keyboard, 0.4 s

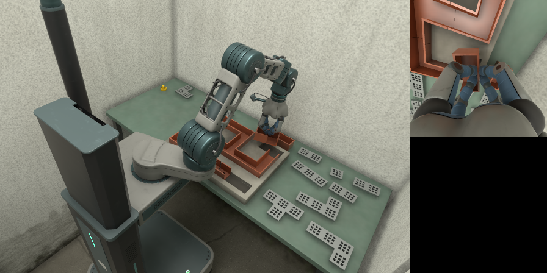R 319 745 908, -1 100 -2, 92 2 39, 4, tips 0 -12 156, 11 0 157, 0 11 157, -11 0 157. Base. Camera 857, 4 66 75, 100 -6 0

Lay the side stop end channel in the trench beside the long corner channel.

> d28 f5 s20 e15 x4
